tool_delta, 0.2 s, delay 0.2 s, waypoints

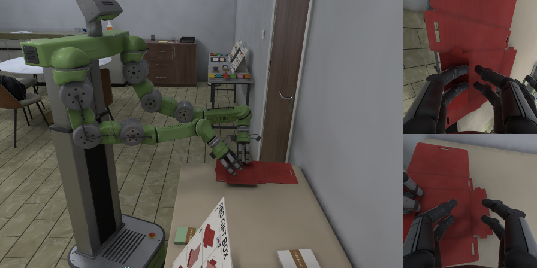R 172 712 1166, 67 71 -21, -10 -20 -98, 44, tips 18 -30 147, 18 30 146, -18 30 147, -18 -39 149. L 218 751 1290, -2 82 -57, -4 -57 -82, 9, tips 18 16 147, 18 -9 144, -18 -9 144, -18 16 146. Base. Camera 773, 0 42 91, 100 -1 0

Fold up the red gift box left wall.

R499527501505499529501t500500500i500500500m500500500r500509498 L498497505499499500515i500485506m500484505r500500500 B500500500
